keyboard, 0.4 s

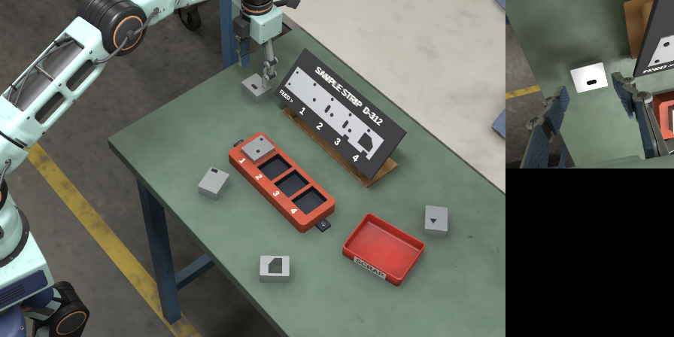R -1 1330 1280, -1 100 0, 63 1 -77, 68. Camera 1411, 0 80 60, 100 1 0

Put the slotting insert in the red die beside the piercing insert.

> f2 e1
